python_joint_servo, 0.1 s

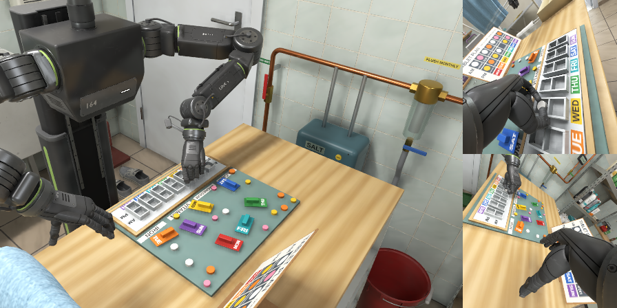R joints 118 81 -118 102 120 -61 -46, 465 -345 160, 0 0 -100, 50 87 0, 81, tips 13 -10 103, 18 89 104, 3 90 105, -11 90 102, -24 88 86. L joints 91 40 -116 129 42 -44 57, 394 30 28, 0 0 -100, -61 80 0, 6, tips 15 -25 91, 15 -51 91, 5 -36 57, -9 -34 51, -18 -33 46. Torso joints 697. Base. Camera 967 -589 699, -47 68 -57, 80 60 5
right.servo_j([2.062, 1.409, -2.057, 1.787, 2.096, -1.072, -0.809])
right.gripper.move(0.081)
right.move_thumb(0.013, -0.010, 0.103)
right.move_index(0.018, 0.089, 0.104)
right.move_middle(0.003, 0.090, 0.105)
right.move_ring(-0.011, 0.090, 0.102)
right.move_little(-0.024, 0.088, 0.086)
left.servo_j([1.596, 0.702, -2.020, 2.252, 0.735, -0.773, 0.996])
left.gripper.move(0.006)
left.move_thumb(0.015, -0.025, 0.091)
left.move_index(0.015, -0.051, 0.091)
left.move_middle(0.005, -0.036, 0.057)
left.move_ring(-0.009, -0.034, 0.051)
left.move_little(-0.018, -0.033, 0.046)
torso.move(0.697)
base.move(0.000, 0.000, 0.000)

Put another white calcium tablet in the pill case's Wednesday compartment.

left.servo_j([1.594, 0.702, -2.019, 2.251, 0.733, -0.779, 1.003])
left.gripper.move(0.005)
left.move_thumb(0.016, -0.025, 0.091)
left.move_index(0.015, -0.050, 0.091)
left.move_middle(0.005, -0.036, 0.058)
left.move_ring(-0.009, -0.035, 0.051)
